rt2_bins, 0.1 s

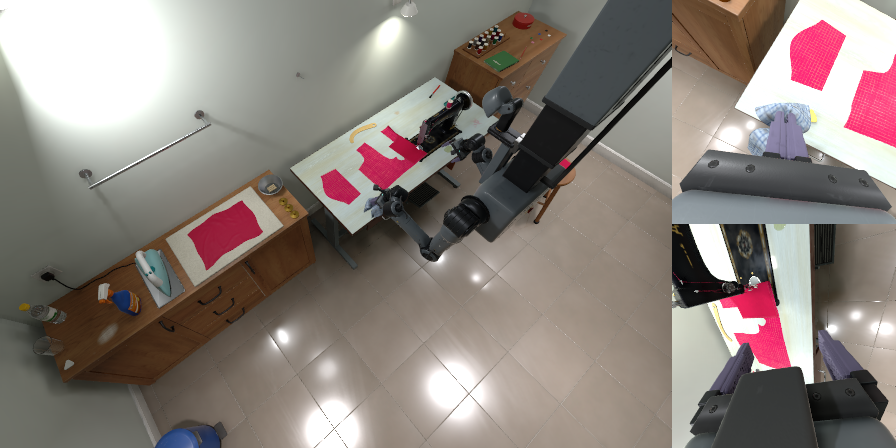R 429 -258 185, 53 0 -85, -85 -4 -53, 94. L 470 276 159, 56 18 -81, 31 -95 0, 3. Base. Camera -152 982 1604, 39 -28 -88, -63 -78 -3

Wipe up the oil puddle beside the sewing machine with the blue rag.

0 128 128 128 128 128 128 0 128 128 128 128 128 128 255 124 103 128
